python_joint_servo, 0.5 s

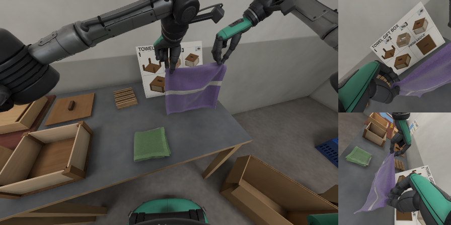R joints 105 38 -77 50 118 -94 -66, 602 -236 294, 0 0 -100, 10 100 0, 0, tips 17 38 126, 24 53 126, 7 52 126, -10 43 56, -22 42 51. L joints 104 13 -78 87 58 -101 80, 551 -30 281, -1 0 -100, -97 -24 0, 2, tips 15 -40 122, 23 -58 124, 6 -57 124, -10 -43 56, -22 -42 51. Torso joints 238. Base. Head -3 40. Camera 141 -4 488, 67 -3 -74, -4 -100 1
right.servo_j([1.832, 0.662, -1.343, 0.873, 2.068, -1.634, -1.150])
right.gripper.move(0.000)
right.move_thumb(0.017, 0.038, 0.126)
right.move_index(0.024, 0.053, 0.126)
right.move_middle(0.007, 0.052, 0.126)
right.move_ring(-0.010, 0.043, 0.056)
right.move_little(-0.022, 0.042, 0.051)
left.servo_j([1.816, 0.226, -1.358, 1.511, 1.016, -1.755, 1.404])
left.gripper.move(0.002)
left.move_thumb(0.015, -0.040, 0.122)
left.move_index(0.023, -0.058, 0.124)
left.move_middle(0.006, -0.057, 0.124)
left.move_ring(-0.010, -0.043, 0.056)
left.move_little(-0.022, -0.042, 0.051)
torso.move(0.238)
base.move(0.000, 0.000, 0.000)
head.move(-0.045, 0.700)

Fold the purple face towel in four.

right.servo_j([1.706, 0.863, -1.384, 1.191, 2.094, -1.497, -1.106])
right.move_thumb(0.017, 0.057, 0.119)
right.move_index(0.022, 0.043, 0.122)
right.move_middle(0.006, 0.044, 0.122)
left.servo_j([1.708, 0.258, -1.429, 1.675, 0.977, -1.742, 1.558])
left.gripper.move(0.000)
left.move_thumb(0.016, -0.048, 0.119)
left.move_index(0.023, -0.054, 0.123)
left.move_middle(0.006, -0.052, 0.122)
left.move_ring(-0.010, -0.042, 0.056)
left.move_little(-0.021, -0.041, 0.051)
